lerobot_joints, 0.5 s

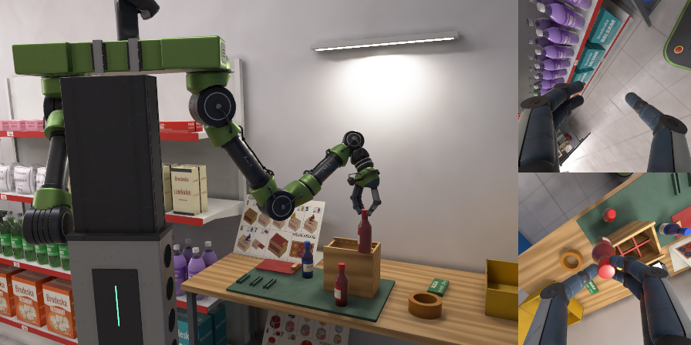R joints 62 27 100 -38 -111 -124, 270 -704 1107, 4 3 -100, 74 68 5, 14, tips 0 -16 145, 12 15 146, -12 15 147. L joints 9 -43 142 0 -106 0, 256 246 968, 54 8 -84, -83 -12 -55, 59, tips 0 39 145, 12 -38 146, -12 -38 146. Torso joints 736. Base. Camera -1181 -481 1487, 98 10 -16, 9 -100 -3
{"right_j1.pos": 62.2, "right_j2.pos": 26.5, "right_j3.pos": 100.5, "right_j4.pos": -38.4, "right_j5.pos": -110.7, "right_j6.pos": -123.9, "right_grip.pos": 11, "right_thumb_x.pos": 0.0, "right_thumb_y.pos": -15.6, "right_thumb_z.pos": 144.5, "right_index_x.pos": 11.5, "right_index_y.pos": 15.2, "right_index_z.pos": 146.0, "right_middle_x.pos": -11.5, "right_middle_y.pos": 15.0, "right_middle_z.pos": 146.6, "left_j1.pos": 8.7, "left_j2.pos": -43.2, "left_j3.pos": 142.0, "left_j4.pos": -0.1, "left_j5.pos": -105.7, "left_j6.pos": -0.1, "left_grip.pos": 47, "left_thumb_x.pos": 0.0, "left_thumb_y.pos": 38.8, "left_thumb_z.pos": 145.3, "left_index_x.pos": 11.5, "left_index_y.pos": -37.6, "left_index_z.pos": 146.4, "left_middle_x.pos": -11.5, "left_middle_y.pos": -37.6, "left_middle_z.pos": 146.4, "t1.pos": 735.7, "forward.pos": 0.0, "left.pos": 0.0, "turn_left.pos": 0.0}

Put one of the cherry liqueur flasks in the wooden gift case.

{"right_j1.pos": 51.1, "right_j2.pos": 32.0, "right_j3.pos": 93.2, "right_j4.pos": -35.9, "right_j5.pos": -107.2, "right_j6.pos": -126.1, "right_grip.pos": 0, "right_thumb_x.pos": 0.0, "right_thumb_y.pos": -3.0, "right_thumb_z.pos": 138.8, "right_index_x.pos": 11.5, "right_index_y.pos": 4.6, "right_index_z.pos": 142.1, "right_middle_x.pos": -11.5, "right_middle_y.pos": 3.5, "right_middle_z.pos": 142.4, "left_j1.pos": 8.8, "left_j2.pos": -43.2, "left_j3.pos": 142.0, "left_j4.pos": -0.1, "left_j5.pos": -105.7, "left_j6.pos": -0.2, "left_grip.pos": 47, "left_thumb_x.pos": 0.0, "left_thumb_y.pos": 38.7, "left_thumb_z.pos": 145.1, "left_index_x.pos": 11.5, "left_index_y.pos": -37.9, "left_index_z.pos": 146.4, "left_middle_x.pos": -11.5, "left_middle_y.pos": -37.9, "left_middle_z.pos": 146.4, "t1.pos": 735.7, "forward.pos": 0.0, "left.pos": 0.0, "turn_left.pos": 0.0}
